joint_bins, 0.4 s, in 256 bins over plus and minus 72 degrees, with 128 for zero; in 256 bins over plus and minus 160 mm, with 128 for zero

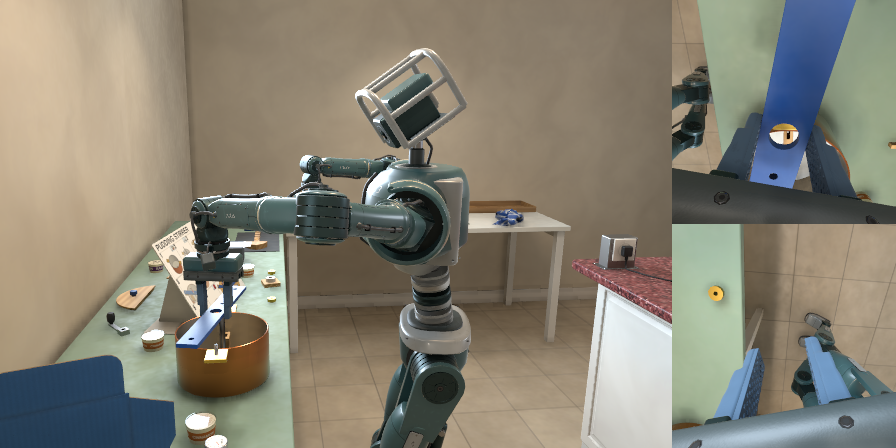R joints 116 83 -107 121 -82 96 97, 350 -368 249, -1 1 -100, -86 -51 0, 38. L joints 120 64 -121 106 102 -83 129, 434 331 231, -1 0 -100, 100 1 -1, 40. Torso joints 490. Base. Camera 60 1348 654, 12 -97 -22, -99 -12 1

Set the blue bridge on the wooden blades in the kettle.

128 128 128 128 128 128 128 88 128 128 128 128 128 128 128 0 128 126 74 136
